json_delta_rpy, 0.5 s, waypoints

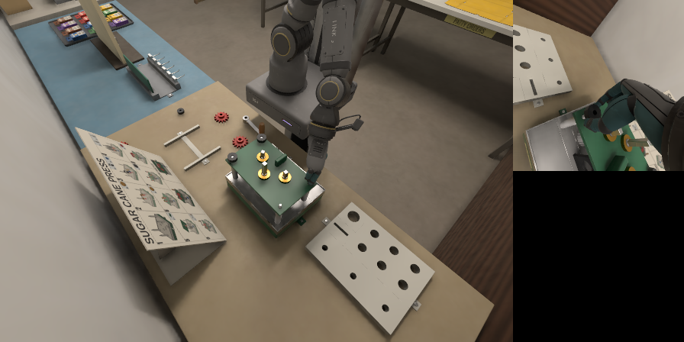R 323 322 191, 0 0 -100, 91 42 0, 14, tips 13 19 104, 13 55 105, 6 37 53. Base. Camera 654 456 718, -38 -40 -83, -71 70 -1

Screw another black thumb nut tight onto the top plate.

{"arm": {"position": {"x": 1.3, "y": -0.5, "z": -5.4}, "rotation": {"roll": 0.0, "pitch": 0.0, "yaw": -0.1}, "grip": 0.01, "thumb": {"thumb_x": 1.1, "thumb_y": 13.7, "thumb_z": -3.4}, "index": {"index_x": 2.0, "index_y": -12.8, "index_z": -4.1}, "middle": {"middle_x": 0.0, "middle_y": 0.1, "middle_z": 0.0}}, "base": {"forward": 0.0, "left": 0.1, "turn_left": 0.0}}
